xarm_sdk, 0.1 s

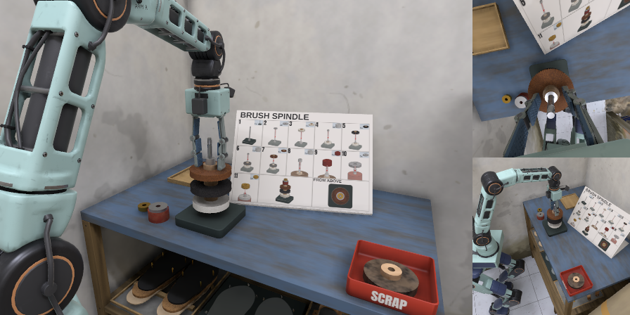R 473 216 178, 1 0 -100, 44 -90 1, 54. Base. Camera 22 -424 443, 61 72 -31, 76 -65 0
arm.set_servo_cartesian([472.8, 216.2, 177.8, 179.7, -0.3, 26.3])
arm.set_gripper_position(335)
base.move(0.0, 0.0, 0.0)

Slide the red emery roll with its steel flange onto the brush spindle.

arm.set_servo_cartesian([453.5, 207.9, 190.9, 179.7, -0.3, 26.5])
base.move(-0.1, -0.1, 0.0)
